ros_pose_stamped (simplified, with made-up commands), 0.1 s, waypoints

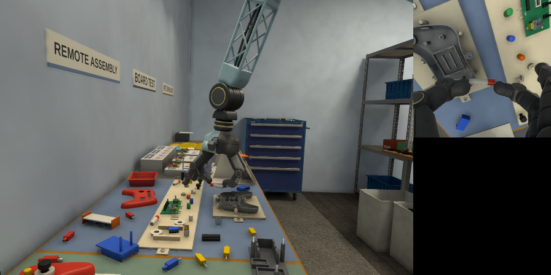R 519 -460 857, 7 -5 -100, 77 -63 8, 36, tips 0 -31 158, 30 97 176, 0 28 160, -30 97 176. Camera 775 347 1103, -26 -96 -11, -97 26 3
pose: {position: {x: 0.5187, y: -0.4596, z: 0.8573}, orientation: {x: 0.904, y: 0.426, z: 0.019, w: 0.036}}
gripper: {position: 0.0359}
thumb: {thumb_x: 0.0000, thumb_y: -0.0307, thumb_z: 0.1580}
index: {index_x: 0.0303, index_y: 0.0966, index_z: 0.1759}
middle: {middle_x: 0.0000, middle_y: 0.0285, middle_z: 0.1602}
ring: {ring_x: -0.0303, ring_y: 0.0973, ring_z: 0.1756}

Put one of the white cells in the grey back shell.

pose: {position: {x: 0.4947, y: -0.4267, z: 0.8591}, orientation: {x: 0.996, y: 0.078, z: 0.002, w: 0.048}}
gripper: {position: 0.0213}
thumb: {thumb_x: 0.0000, thumb_y: -0.0269, thumb_z: 0.1568}
index: {index_x: 0.0303, index_y: 0.0940, index_z: 0.1765}
middle: {middle_x: 0.0000, middle_y: 0.0230, middle_z: 0.1584}
ring: {ring_x: -0.0303, ring_y: 0.0950, ring_z: 0.1758}
